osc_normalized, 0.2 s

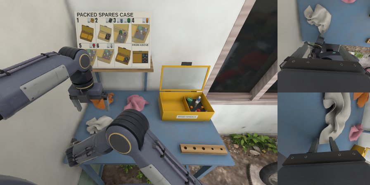R 380 209 28, 61 -19 -77, 73 -23 64, 36. L 389 196 313, 0 0 -100, 0 -100 0, 110. Base. Head 0 41. Camera 56 2 697, 75 0 -66, 0 -100 0

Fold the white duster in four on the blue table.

[0.013, -0.003, -0.001, 0.000, 0.000, 0.000, 0.34, 0.000, 0.000, 0.000, 0.000, 0.000, 0.000, -1.00, 0.000, 0.000, 0.000, 0.000, 0.000]
